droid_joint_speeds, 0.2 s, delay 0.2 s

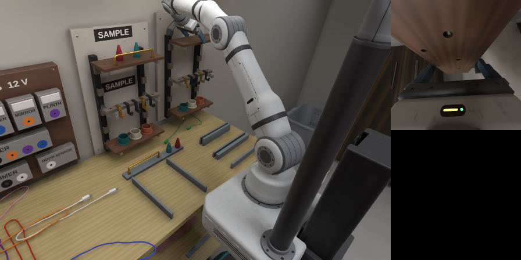R joints 9 43 47 -44 79 -99, 740 -261 510, 7 -71 -70, 100 9 2, 106. Torso joints 611. Base. Camera -169 586 793, 59 -59 -55, -67 -74 8

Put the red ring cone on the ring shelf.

[-0.01, -0.50, 0.61, 0.29, 0.01, 0.31, 0.40, 0.000, 0.000, 0.000, 0.00]
